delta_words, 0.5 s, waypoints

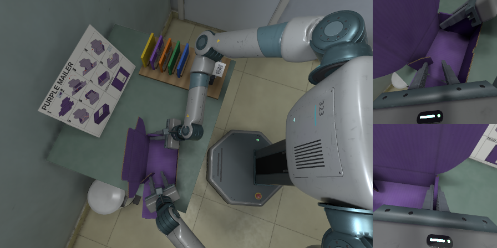R -166 1024 198, -71 70 5, 8 0 100, 9. L -139 1010 7, -28 77 57, 90 0 44, 44. Base. Camera 1055, -1 97 25, 100 1 0

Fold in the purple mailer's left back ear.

R right 0 tipaway 0 close 9 L right 10 up 35 away 10 tipaway 3 ccw 10 tipright 5 B500500500
